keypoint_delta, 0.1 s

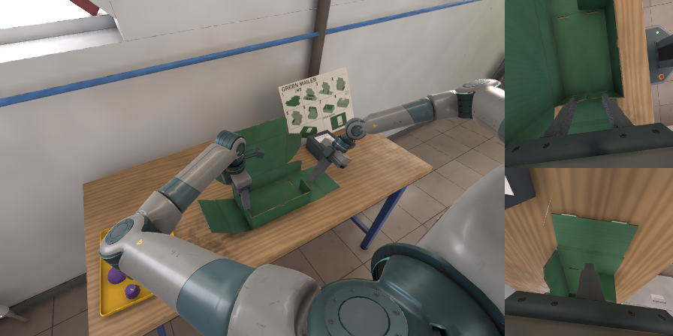R 219 723 671, -55 81 -19, 42 7 -91, 0. L -57 675 536, 7 100 4, 46 1 -89, 63. Base. Camera 762, -2 70 72, 100 3 0

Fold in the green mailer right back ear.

R514501537493497521491500520 L500516498500499492496500500 B500500500
